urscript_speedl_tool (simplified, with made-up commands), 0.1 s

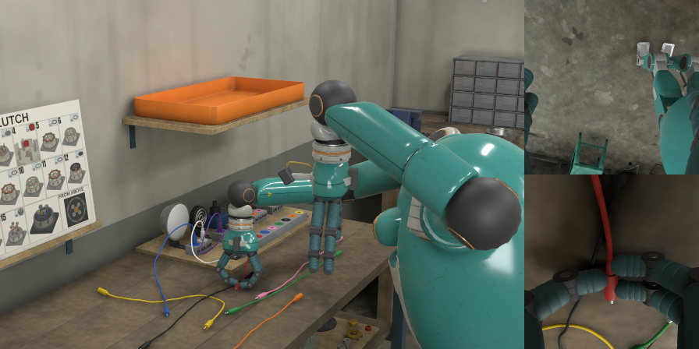R -56 751 1692, -3 99 -16, 97 -1 -24, 3, tips 0 -12 129, 12 7 129, -12 9 131. L 108 427 1120, 0 100 0, 25 0 97, 126, tips 0 75 145, 12 -74 147, -12 -74 147. Base. Camera 752, 0 26 96, 100 0 0

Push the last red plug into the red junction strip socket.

right: speedl(in_tool([-0.012, 0.000, -0.046, 0.00, 0.00, 0.00]), a=5)
right: rq_move(255)
right: set_thumb([0.000, -0.019, 0.024])
right: set_index([0.000, 0.010, 0.012])
right: set_middle([0.000, 0.015, 0.012])
left: speedl(in_tool([0.000, 0.000, 0.000, 0.00, 0.00, 0.00]), a=5)
left: rq_move(0)
left: set_thumb([0.000, 0.000, 0.000])
left: set_index([0.000, 0.000, 0.000])
left: set_middle([0.000, 0.000, 0.000])
set_base([0.000, 0.000, 0.00])
